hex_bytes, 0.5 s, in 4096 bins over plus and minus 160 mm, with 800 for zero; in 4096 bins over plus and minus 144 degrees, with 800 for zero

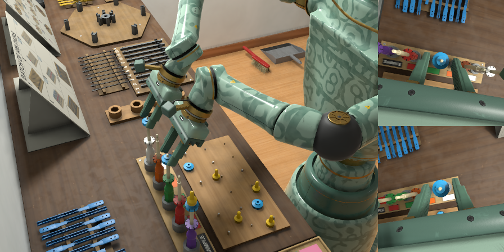R -107 749 878, -46 87 -19, -38 0 92, 39. L -46 745 740, -46 86 -19, -39 0 92, 39. Base. Camera 1706, 0 66 75, 100 0 0

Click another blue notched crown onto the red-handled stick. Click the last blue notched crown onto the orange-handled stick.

6AF7CD6D87DD80183DA4D4C27186F0800800800A4F800800800
